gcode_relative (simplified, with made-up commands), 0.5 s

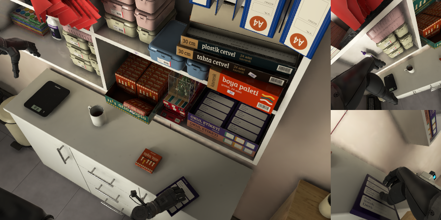R 459 -402 35, 55 -34 -76, 64 -41 65, 24, tips 16 28 124, 21 67 125, 4 67 125, -13 67 122, -27 70 109. L 473 224 608, 0 0 -100, -100 0 0, 96, tips 15 12 123, 21 -106 124, 4 -106 125, -13 -107 122, -28 -104 102. Camera -74 -583 1470, 54 24 -81, 42 -91 0

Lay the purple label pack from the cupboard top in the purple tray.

T1 G91 G1 X-18.1 Y10.6 Z23.9 A-1.8 B-2.2 C0.0 S42.4
T1 M100 (thumb) -1.2 -4.3 0.3
T1 M100 (index) 0.0 3.1 1.0
T1 M100 (middle) 0.0 3.1 0.0
T1 M100 (ring) 0.0 3.1 0.0
T1 M100 (little) -0.1 3.8 0.0
T2 G91 G1 X0.9 Y-0.7 Z-0.2
